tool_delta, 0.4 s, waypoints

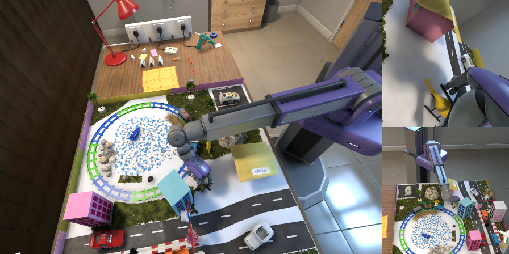R -13 762 271, -14 96 -25, 88 0 -48, 75, tips 15 2 122, 24 93 122, 6 93 123, -8 32 78, -18 32 71. Camera 804, -5 82 58, 100 6 0

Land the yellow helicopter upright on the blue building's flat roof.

R486505517500500500501t500500500i500499500m500500500r500500499l501500500
